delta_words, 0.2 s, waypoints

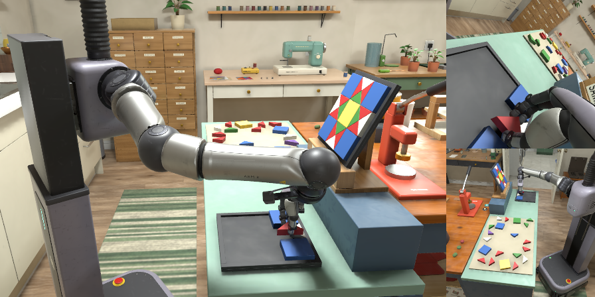R 137 421 646, 0 100 1, -9 -1 100, 18, tips 13 24 104, 20 54 105, 6 55 105, -8 36 47. Base. Camera 1269, 0 36 93, 100 0 0

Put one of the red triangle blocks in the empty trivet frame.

R right 1 down 1 tipaway 0 close 15t500512497i499493498m500495498r500500500 B500500500
